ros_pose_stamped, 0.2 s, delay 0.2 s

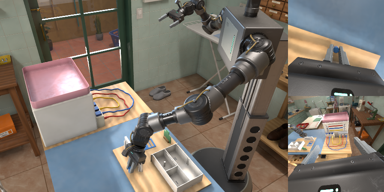R 451 -387 473, 78 55 -31, 60 -79 10, 110. L 642 484 38, 27 20 -94, 59 -81 0, 18. Camera 547 1221 1010, 3 -81 -58, -100 -3 0
right_pose: {position: {x: 0.4515, y: -0.3873, z: 0.4731}, orientation: {x: -0.757, y: -0.288, z: -0.568, w: 0.147}}
right_gripper: {position: 0.1100}
left_pose: {position: {x: 0.6420, y: 0.4840, z: 0.0376}, orientation: {x: -0.937, y: -0.304, z: -0.165, w: 0.056}}
left_gripper: {position: 0.0176}

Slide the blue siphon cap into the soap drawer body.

right_pose: {position: {x: 0.4515, y: -0.3873, z: 0.4731}, orientation: {x: -0.757, y: -0.287, z: -0.568, w: 0.147}}
left_pose: {position: {x: 0.6421, y: 0.4838, z: 0.0449}, orientation: {x: -0.937, y: -0.304, z: -0.165, w: 0.056}}
left_gripper: {position: 0.0000}
